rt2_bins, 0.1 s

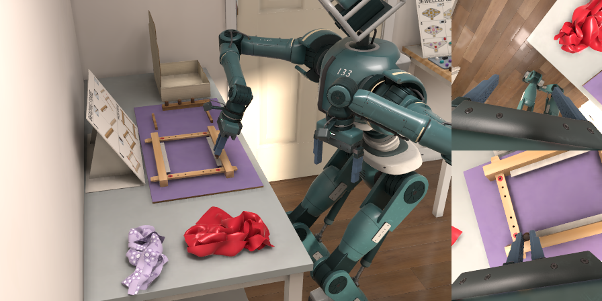R 454 -144 82, 37 -7 -93, -20 -98 0, 14. L 298 337 247, -1 0 -100, 34 -94 0, 110. Base. Camera 951 1355 971, -29 -82 -49, -94 34 -2

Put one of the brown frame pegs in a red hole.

0 130 135 123 128 128 130 236 128 128 128 128 128 128 0 128 128 128
